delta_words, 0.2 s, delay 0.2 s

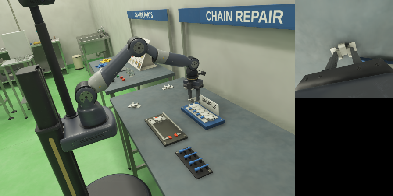R 201 594 1205, 0 100 -1, 73 0 -68, 41. Base. Camera 614, -6 41 91, 99 15 0

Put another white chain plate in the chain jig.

R left 1 up 36 near 1 cw 1 close 10 B500500500
